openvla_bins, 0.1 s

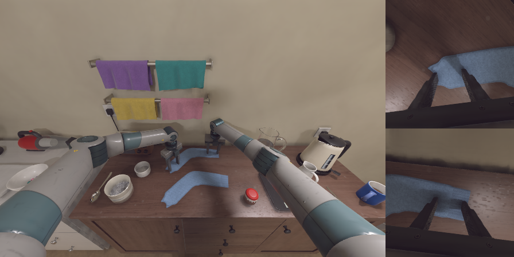R 143 170 931, 0 73 68, 100 3 -3, 60. L -123 242 838, 0 81 58, 65 -44 62, 60. Base. Head 0 35. Camera 802, 0 -82 -58

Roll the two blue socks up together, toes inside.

128 129 128 128 128 128 119 128 128 128 128 128 128 119 128 128 128 128 128
